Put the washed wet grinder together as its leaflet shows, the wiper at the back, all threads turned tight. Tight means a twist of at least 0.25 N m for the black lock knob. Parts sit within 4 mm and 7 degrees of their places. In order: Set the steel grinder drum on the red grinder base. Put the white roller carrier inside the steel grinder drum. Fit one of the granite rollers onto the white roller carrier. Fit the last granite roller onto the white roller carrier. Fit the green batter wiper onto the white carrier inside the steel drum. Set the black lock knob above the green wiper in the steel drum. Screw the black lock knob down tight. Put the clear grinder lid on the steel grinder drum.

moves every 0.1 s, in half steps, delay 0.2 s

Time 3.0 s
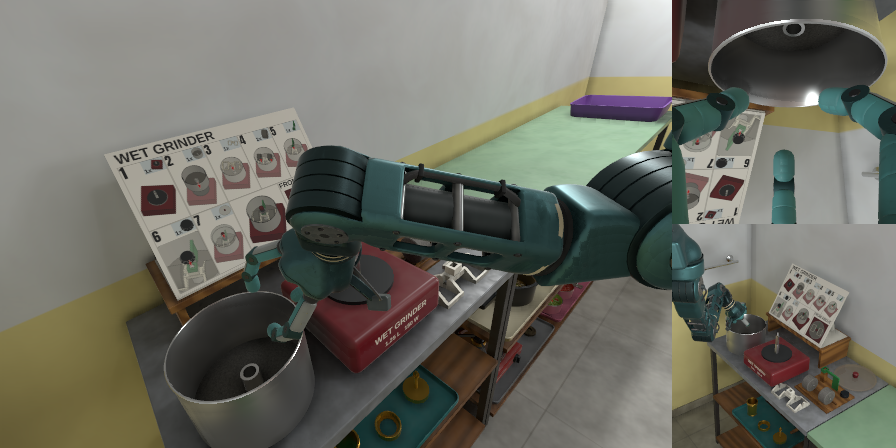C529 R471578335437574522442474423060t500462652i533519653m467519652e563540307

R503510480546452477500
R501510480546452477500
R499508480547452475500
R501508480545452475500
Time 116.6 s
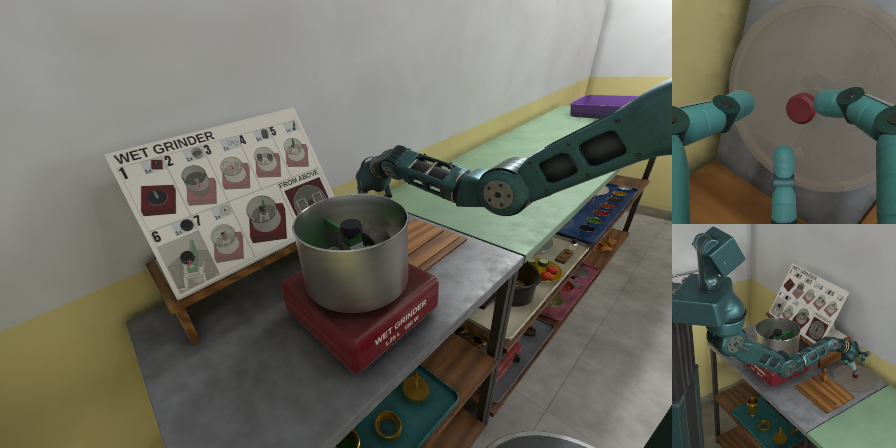C529 R511612477479588543539548422052t500466652i530517652m470517653e573570388

hold
hold
R498526502t500501500i499500500m502499500
R495548505t500504500i496498500m505497500
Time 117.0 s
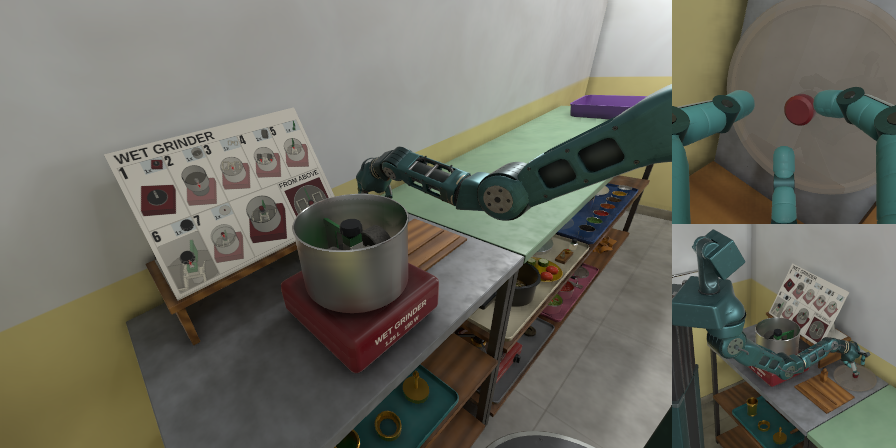C529 R512612477479588543539548422052t500466652i530517652m470517653e573570388

R495554505t500504500
R495540505t500504500m505497500
R498524502502498502500t500504500i497498500m505497500
Rt500504500i497498500m505497500
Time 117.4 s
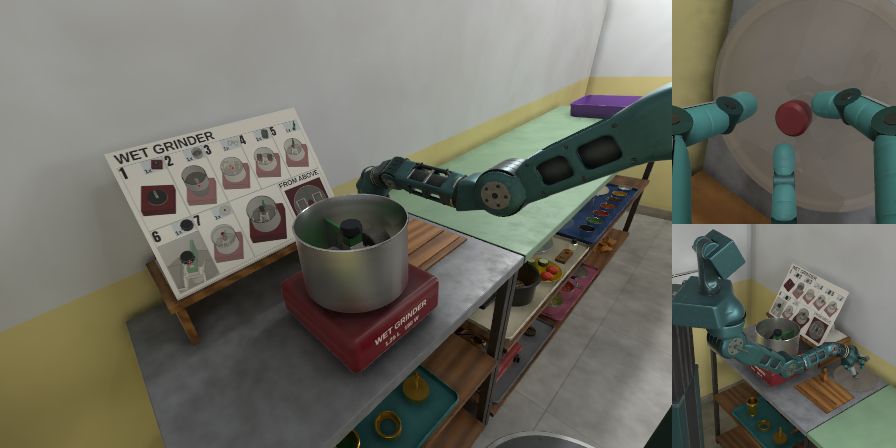C529 R511620478479588543539548421044t500470652i526515652m475515653e572567389

R502502500500500500500t500504500i497498500m505497500
Rt500504501i497498501m505497500
Rt500504501i497498501m501500500
Rt500505500i496498500
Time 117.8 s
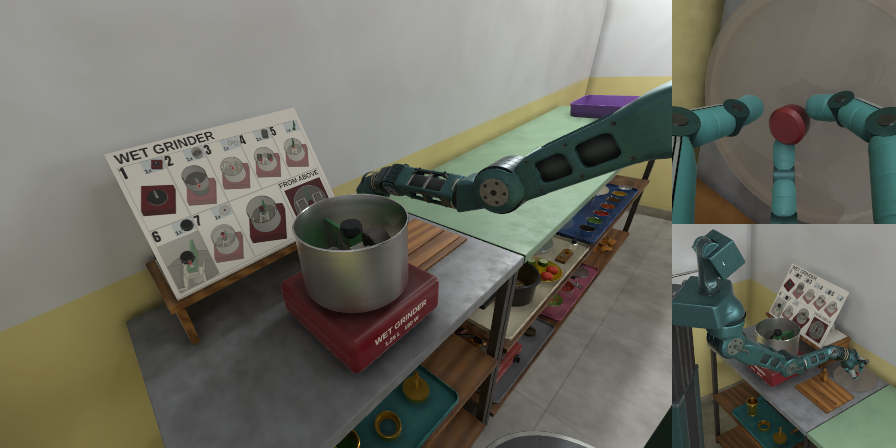C529 R511622478478587544539549422034t500475652i523513652m480512653e572567390

Rt500506500i501500500
R500502500t500506500
Rt500506500
Rt500506497i490494496m510495496
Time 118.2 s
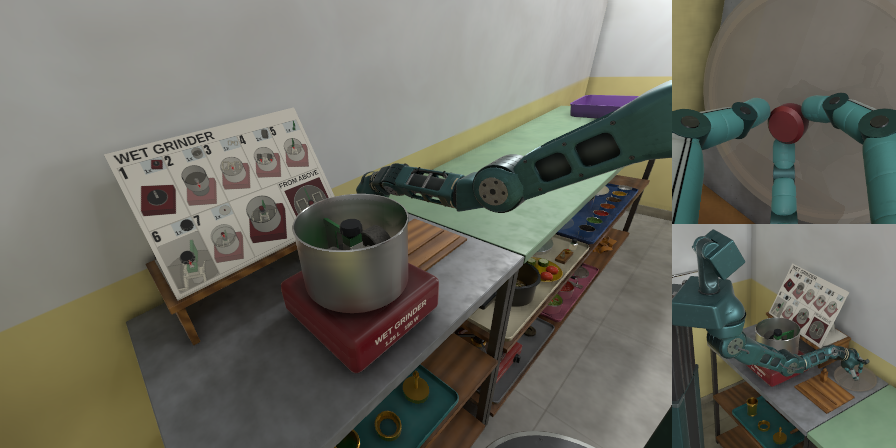C529 R511622478478587544539549422028t500481653i521512653m480512653e572567390

Rt500518489i474485485m526485485
Rt500529480i463478472m538478470
Rt500531478i461478468m540477466
Rt500530480i461478470
Rt500529480m539478467
hold
R500496500
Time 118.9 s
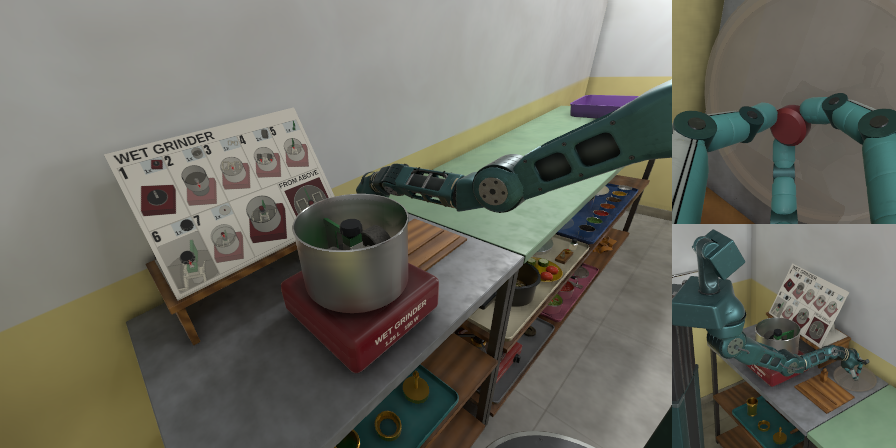C529 R511622478478587543539548422022t500485651i520511651m482510652e571567390

R500478500
R500454498
R506428489
R513412472
R519402457498498502500
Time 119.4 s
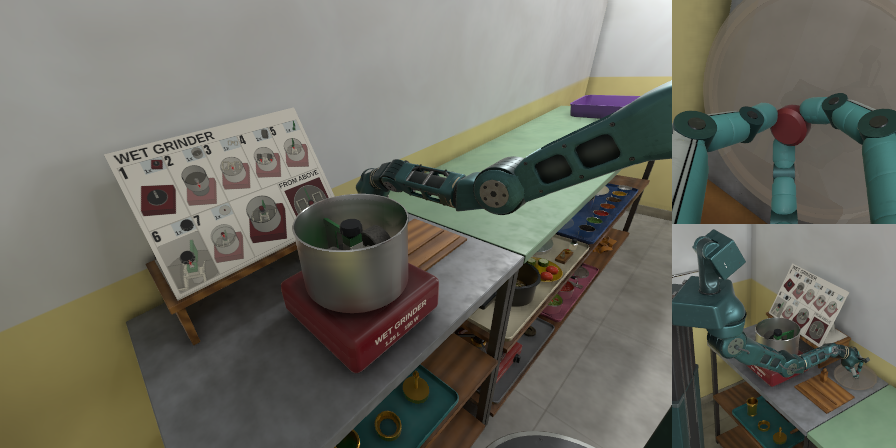C529 R511616478479588543539548422022t500485651i520511651m482510652e573570388

R525402447t500528481i461479469m539478467
R528406442498498502500
R527408436498498500500i461479469m539478467
R524410431496498501500i461479469m539478467
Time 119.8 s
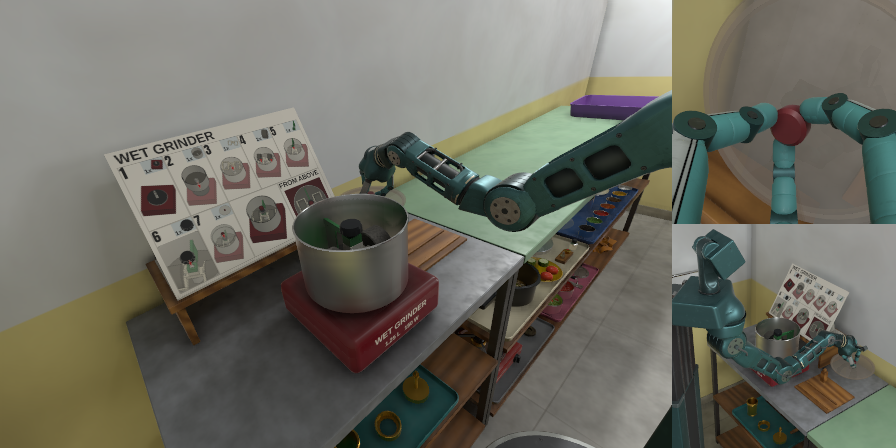C529 R515597469477588542539548422022t500485651i520511651m482510652e576576382

R518410430496498501500i461479469m539478467
R510414427496500501500i461479469
R501416421496500501500i461479469
R492424416i461479469
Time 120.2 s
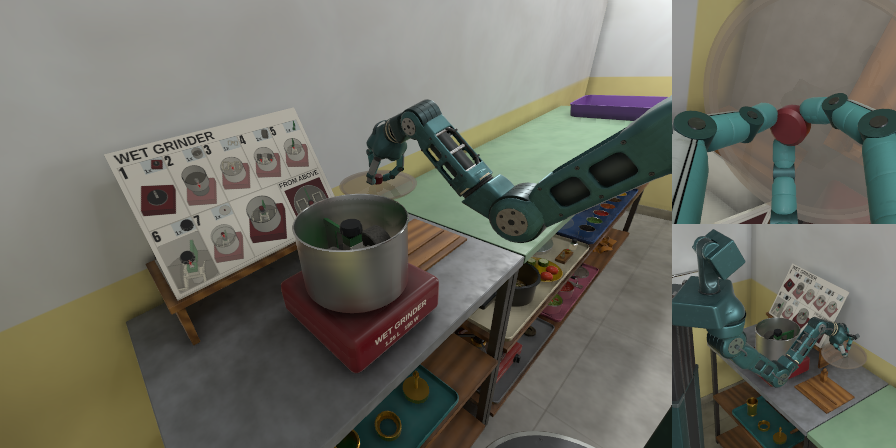C529 R519579455476588540540547422022t500485651i520511651m482510652e575577380

R482432410496502501500i460479469
R473444404i460479469m540478466
R466456399498502502500i460480469m540478466
R460472396500502500500i460480469m540478466
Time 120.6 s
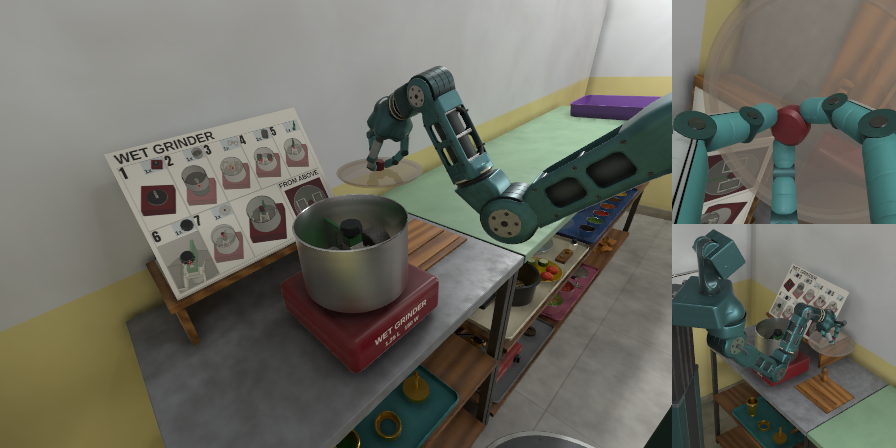C529 R517564437475589539539546420022t500485651i520511651m482510652e567575375

R459484394502502500500i460480469m540478466
R459494392502502498500i460480469m540478466
R461498392502502498500i460480469m540478466
R463496393503502496500i460480469m540478466
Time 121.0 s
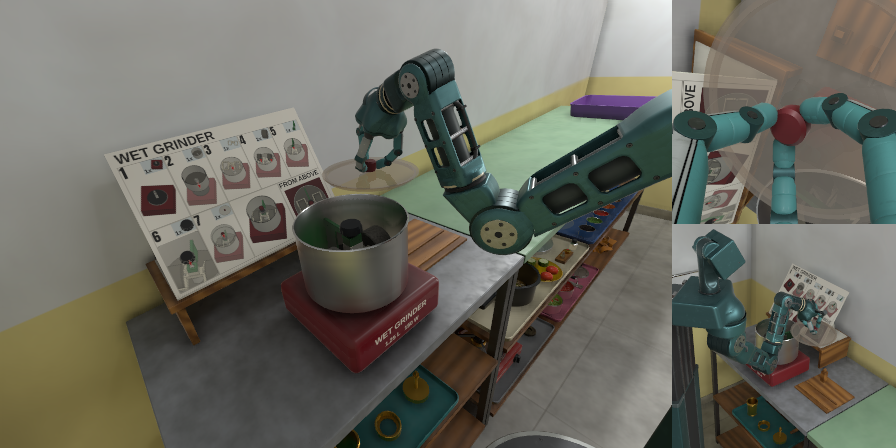C529 R510559416475588540538547420022t500485651i520511651m482510652e559574363

R465496393503502496500i460480469m540478466
R468498397503500496500t499528482i460480469m540478466
R473500408503500496500i460480469m540478466
R479500430502500498500i460480469m540478466
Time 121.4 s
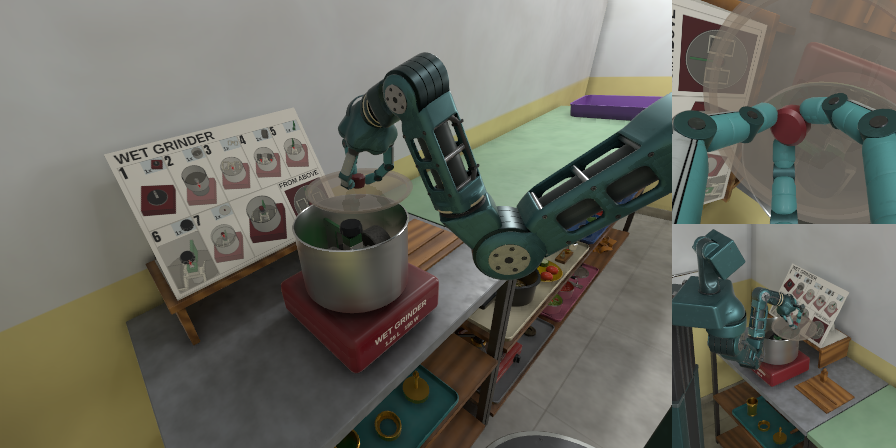C529 R502559394477588542538548421022t500485651i520511651m482510652e554574348

R486500451502500498500i460480469m540478466
R494500475i460480469m540478466
Rt499528482i460481469m540478466
Rt499528482i460481469m540478466
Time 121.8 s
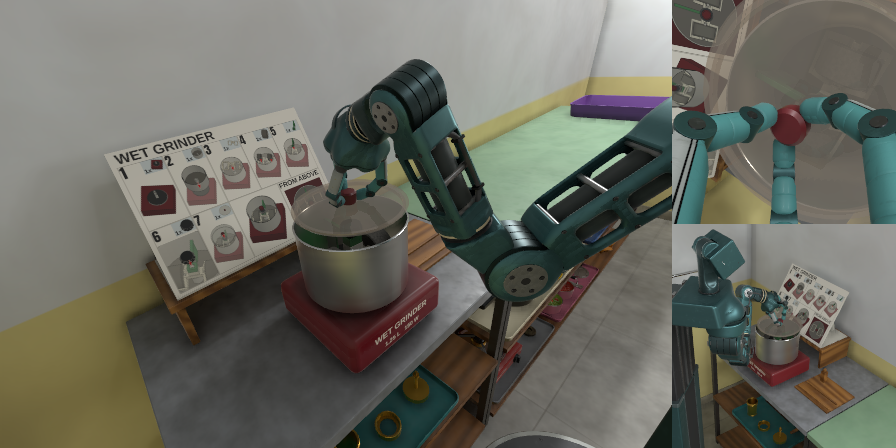C529 R498559381479587544539549422022t500485651i520511651m482510652e553573340

Rt499528482i460481469m540478466
R500500500t499528482i459481469m540478466
R500508502498500500500t499528482i459481469m540478466
R502516502496500499500t499528482i459481469m540478466
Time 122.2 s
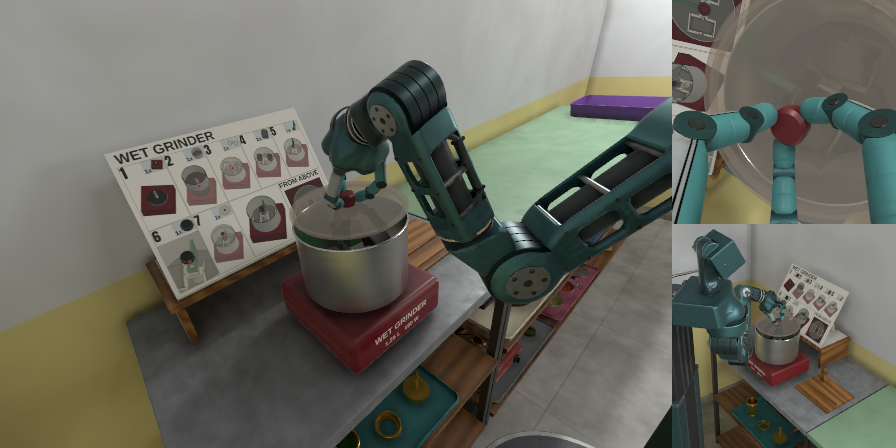C529 R498559380479587544539549422022t500485651i520511651m482510652e553573340

R502520502496500499500t499528482i459481469m540478466
R502522502t499528482i459481469m540478466
R500520500t499527482i459481469m540478466
R500516500t499527482i459481468m540478465
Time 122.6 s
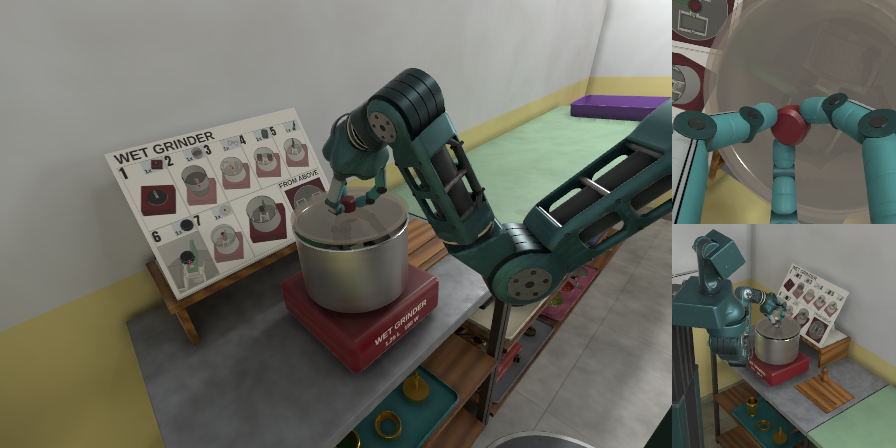C529 R498563381479588542539547421022t500485651i520511651m482510652e555575341

R500510498t499527482i459481468m540478465
Rt499527482i459481468m540478465
Rt499527482i459481469m540478465
Rt499527483i459481469m540478465
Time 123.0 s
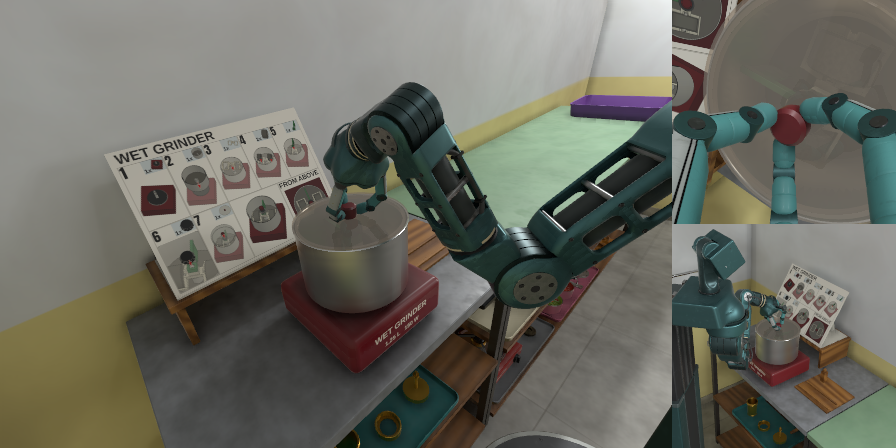C529 R498565381479588542539547421022t500485651i520511651m482510652e556576341

Rt499521488i468484479m533482476
R500500502t500508497i488494495m513493494
R500498502t500499500i500500501m500500501
Ri501500500m499500500
Rt500499499i501501499m499501499
Rt500498499i501501499m499501499
Rt500493500i504502500m496502500
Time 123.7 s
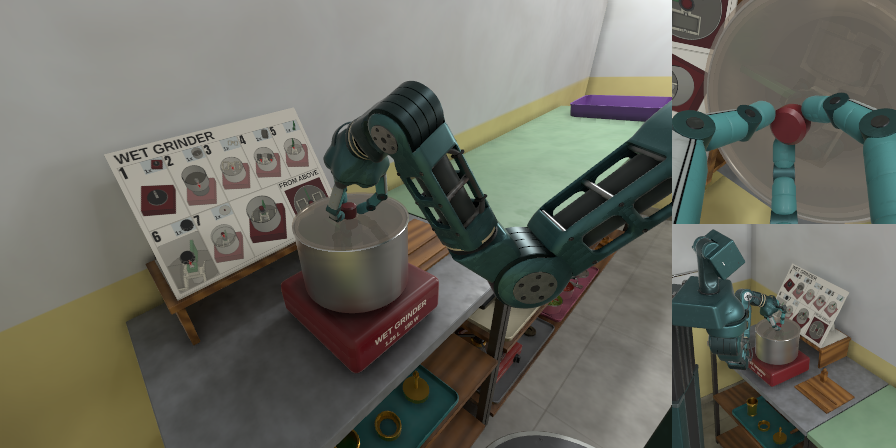C529 R498565381479588542539547421028t500483651i522513652m480512653e556576341

Rt500485501i511506500m490506500
Rt500486501m491505500
Ri506504501m494503500
Ri504502501m497502500
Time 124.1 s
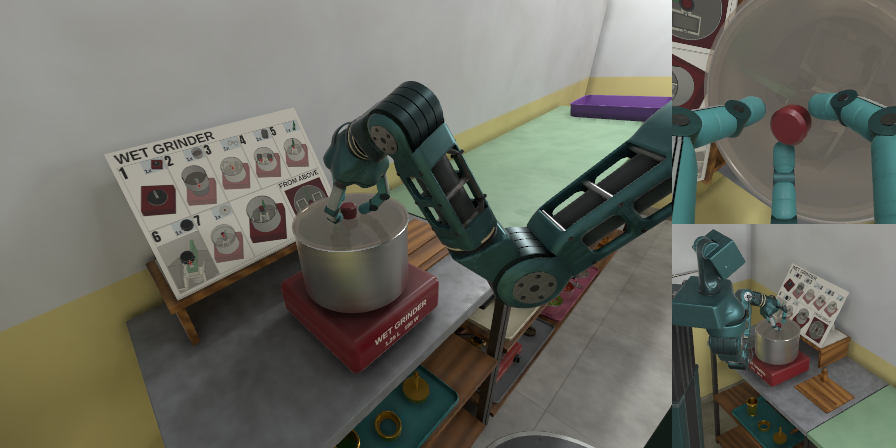C529 R498565381479588542539547421047t500469652i529517651m473516652e556576341

R500492500t500494500i508504501m493504500
R500476500t500489500i514508501m488507500
R507454493t500485500i516510500m486508500
R517438481t500483500i514508500m486508500
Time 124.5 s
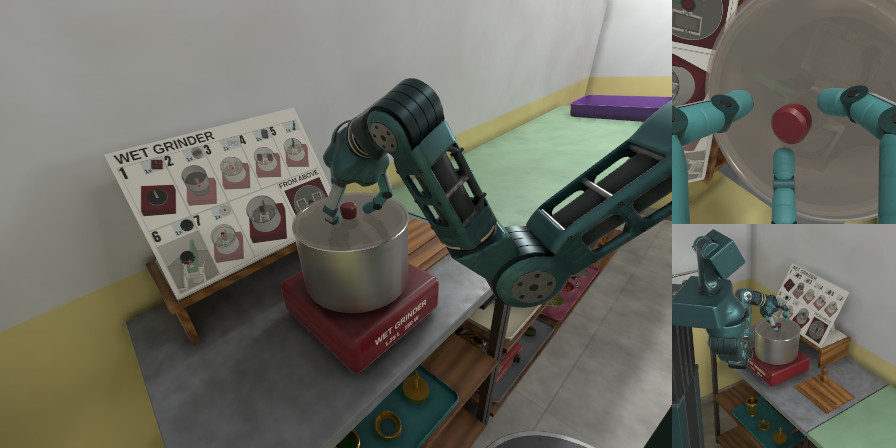C529 R498563381479588542539547421064t500461652i537521653m465520652e555575341

R523432471500500502500t500484500i512507500m487508500
R525434470i507504500
R524444476i503501500
R519458481500500498500
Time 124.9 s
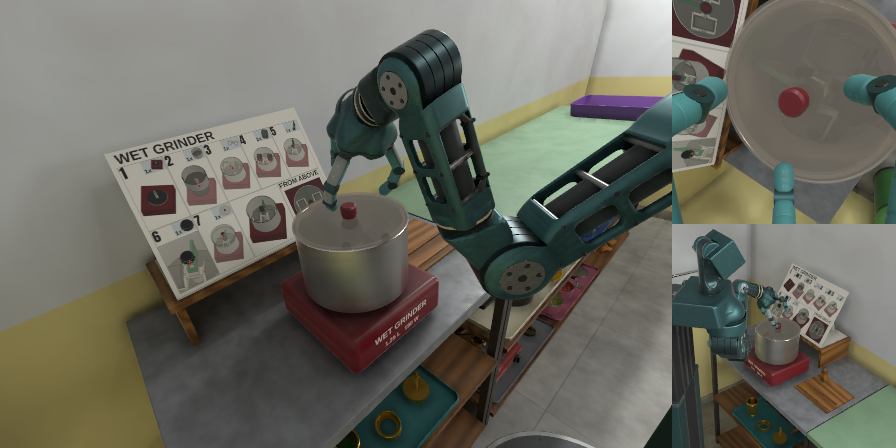C529 R502550376478588542539547421101t500442652i552530653m450529652e548568338

R512474490
R507488495
hold
hold
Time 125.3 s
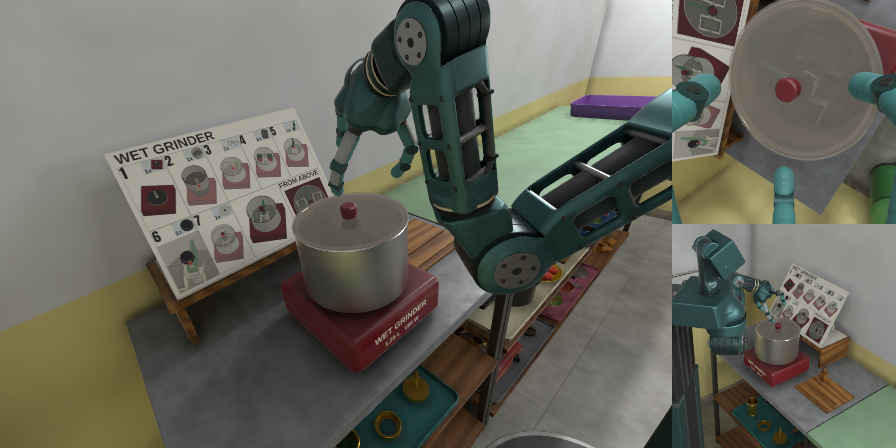C529 R505544373478588542539547421103t500440652i552530653m448530652e545564336

hold
hold
hold
hold
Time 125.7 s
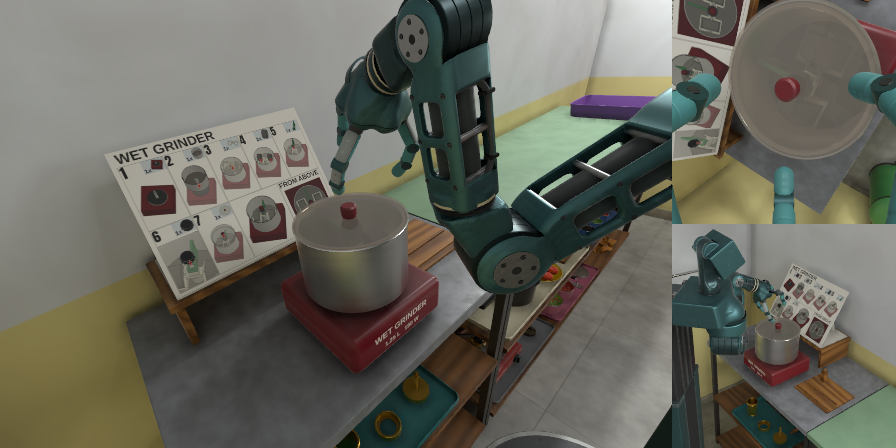C529 R505544373479588542539547421103t500440652i552530653m448530652e545564336

hold
hold
hold
hold
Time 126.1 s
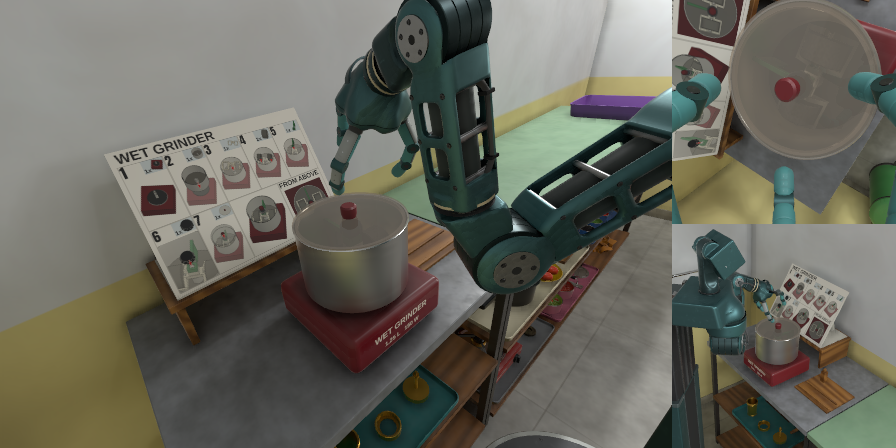C529 R505544373479588542539547421103t500440652i552530653m448530652e545564336

done
